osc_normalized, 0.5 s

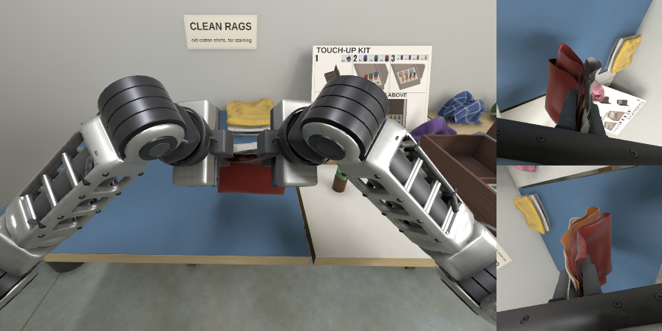R 483 -36 242, 72 24 -66, -67 -1 -74, 10. L 484 45 241, 71 -25 -66, 68 0 74, 10. Base. Head 0 35. Camera 128 0 472, 82 0 -57, 0 -100 0

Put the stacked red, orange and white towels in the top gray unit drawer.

[0.006, 0.001, 0.031, 0.000, 0.039, 0.002, 0.90, 0.002, 0.000, 0.030, -0.001, 0.032, -0.001, 0.91, 0.000, 0.000, 0.000, 0.000, 0.000]
